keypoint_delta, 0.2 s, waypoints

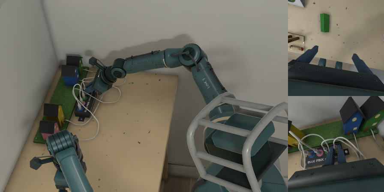R -303 1286 1233, -71 68 15, 18 -2 98, 11. L -260 1093 661, 0 100 0, 16 0 99, 110. Base. Camera 2134, -4 73 68, 100 5 0

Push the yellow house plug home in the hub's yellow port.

R500499500499500490503500510 L500500500 B500500500
